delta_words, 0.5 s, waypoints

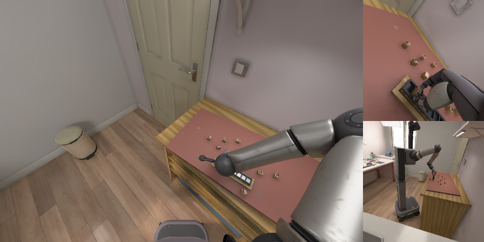R 195 579 256, 3 100 0, 60 -1 80, 6, tips 13 26 104, 13 53 105, 5 38 53, -9 37 47. Base. Head 0 48. Camera 1486, 0 74 67, 100 0 0

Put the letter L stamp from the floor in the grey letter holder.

R right 1 down 2 tipaway 0 open 7t500495500i500505500m500500500r500500500 B500500500
